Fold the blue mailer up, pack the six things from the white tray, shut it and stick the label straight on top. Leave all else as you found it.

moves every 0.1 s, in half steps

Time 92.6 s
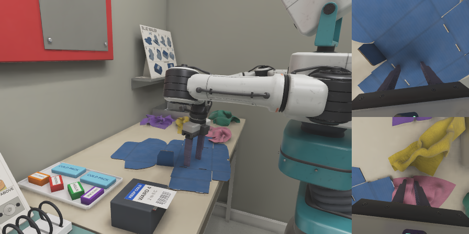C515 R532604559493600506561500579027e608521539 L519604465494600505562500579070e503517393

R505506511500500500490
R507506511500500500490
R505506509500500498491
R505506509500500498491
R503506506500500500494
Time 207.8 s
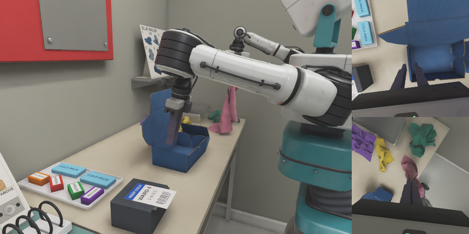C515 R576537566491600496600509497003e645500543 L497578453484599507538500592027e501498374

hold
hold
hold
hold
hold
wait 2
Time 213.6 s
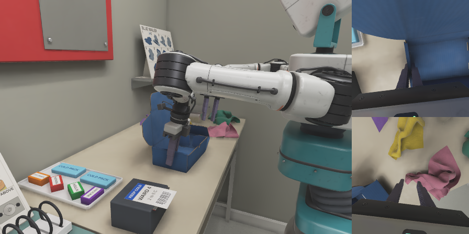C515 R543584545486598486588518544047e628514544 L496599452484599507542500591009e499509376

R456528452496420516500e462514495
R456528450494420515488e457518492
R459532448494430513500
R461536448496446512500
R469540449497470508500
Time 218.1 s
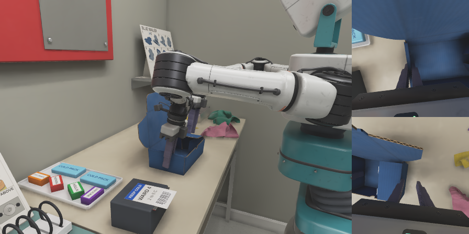C515 R518588505483598486540520590042e600512535 L494600447484598506541501591009e499509372

R504522513461492507500
R506522515465496507509
R507522511467498508500
R505520507467500506500
R502510502471500506500
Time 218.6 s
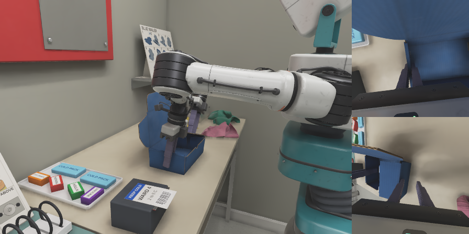C515 R519591508479587455535550579041e608524538 L494600448484598506541501591009e499509373

R500494500477500505500
R500486500488500502500
R500482500
R498480500
R498482498
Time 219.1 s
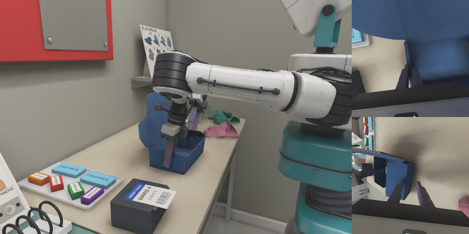C515 R519588508477581446534559574042e609526539 L494600448484598506541501591009e499509373

R494492487504500501500 L500502500498500500500
R489498476510500501504
R484504468516500502500
R483508465520502503507
R481510463525502495500
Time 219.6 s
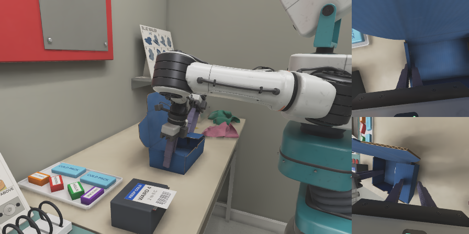C515 R516587500475587458534549581048e608523538 L494600448484598506541501591009e499509373

R483510465528502488500
R489506476519500491500e464470483
R497502494e489484494
R500500500500500500500
hold
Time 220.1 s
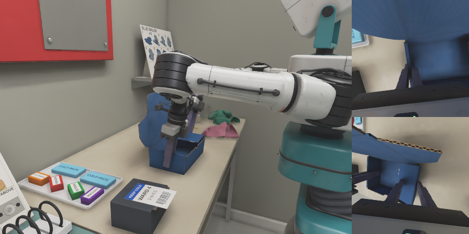C515 R514588496480593468536537585049e600518535 L494600448484598506541501591009e499509373

hold
R499504494513500496504
R499508490523502491496
R501512490525502491500
R505516497523502491489
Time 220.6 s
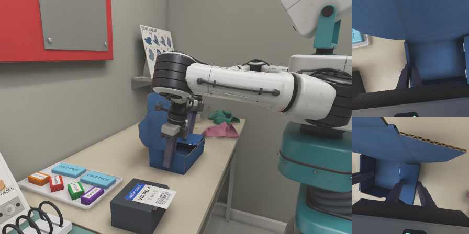C515 R514590495484597484539521590043e595514532 L494600448484599506541501591009e499509373

R506522501523502497500
R504528503522502505490
R503528506523502509500
R503526505525502511493
R505520509524504513500
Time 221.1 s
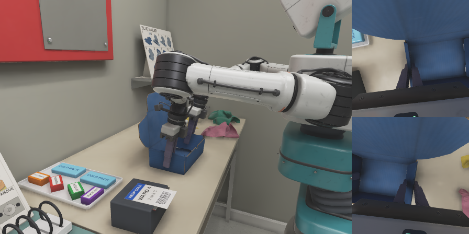C515 R515595496477597508540502591024e592511529 L494600448484599506541501591009e499509373

R505520509522504513490
R506518513524506513488
R507518511522506517491
R505520507519504521500
R505522505513502520500
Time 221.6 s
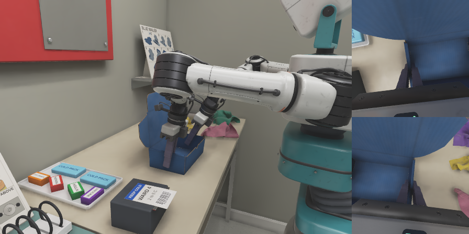C515 R516597499460588526544494590014e593510529 L494600448484599506541501591009e499509373

R506520503509502511500 L500502502
R506518503504504501494
hold
hold
hold
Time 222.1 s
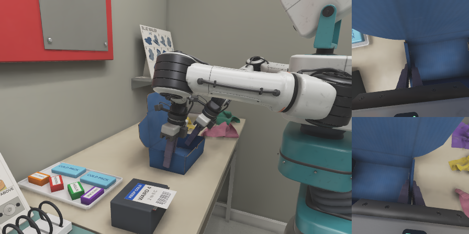C515 R516597499456586526544495590011e594511530 L494600448484599506541501591009e499509373

hold
R504514501503504496506
hold
L500502502500500500515
L500502502500500500513
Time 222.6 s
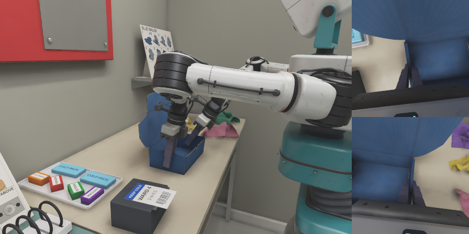C515 R516597499456586527544495590011e594511530 L494600448484599506541501591009e499509373

hold
hold
L498496500
L498470500
L498442500
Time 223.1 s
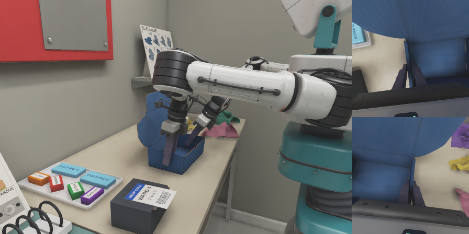C515 R516597498456586527544495589011e594511530 L494595448484598506541501591022e499508373

L498430500
L501430508500502500490
L514442544509518495500
L528456587519536491487e503494523
L535474612526544489500e502510533
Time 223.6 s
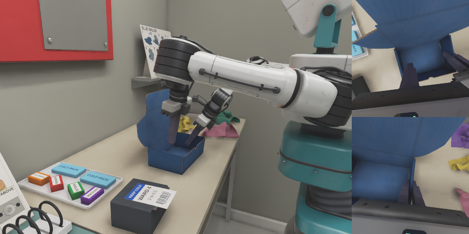C515 R516597498456586527545495589011e593511530 L498579461490598518557491582000e500502374

L537484626528544490500e503526549
L533496628519532493500e512532572
L525506629511516495500e527526599
L521514626506506499500e541520613
L517520613
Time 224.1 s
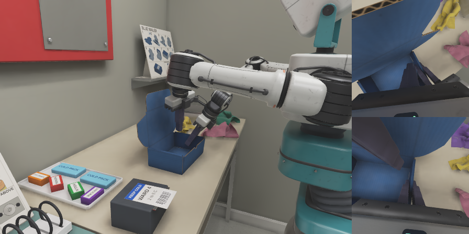C515 R516597498456586527545495589011e593510530 L505579493500595531571478566000e505508397

L508530572
L502536531
L497526508
hold
L498504502
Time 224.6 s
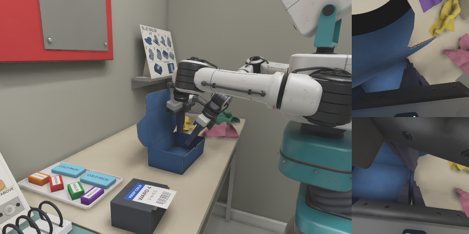C515 R516597498456586527545495589011e593510530 L506585502500595532571478566000e510513406

L498504502500500500500
hold
hold
R504514503 L498510502
R504516503 L498514502
R504518503 L498520502
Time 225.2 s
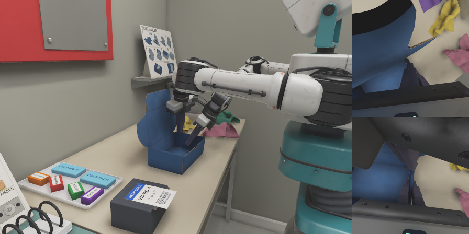C515 R516598498456586527545495589011e593511530 L506585502500595532572478566000e510513406

R504520503 L498524500
R504522503 L498530500
L498534502
R504520501 L498534502
R504520501501502496514 L500534502
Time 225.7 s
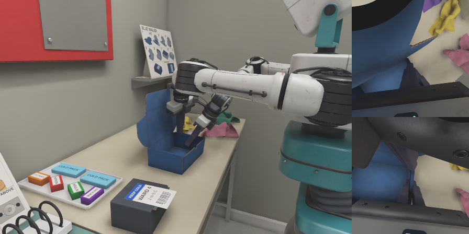C515 R516598498456586527545495589011e593511530 L506585502500594533572477566000e510514406

L498536502
hold
hold
R500514502503502496495
L496534497
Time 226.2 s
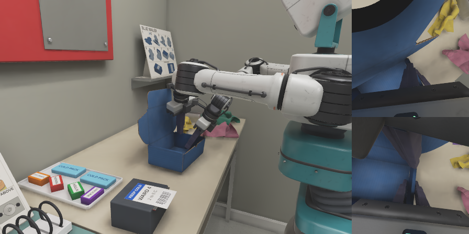C515 R517600498458586528545493589026e592512529 L506586503500594534572476566000e510514406

R497500504502500498490
hold
R496502499
hold
L498536500
